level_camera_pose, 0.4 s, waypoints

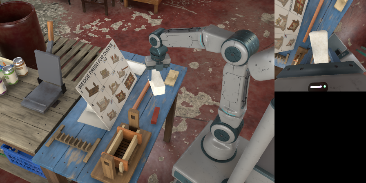R 92 835 928, 0 100 1, 98 0 19, 55. Base. Camera 1888, 0 71 70, 100 0 0
R523709482500600501598500519055 B500500500

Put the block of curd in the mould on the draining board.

R504704448500600500600500502047
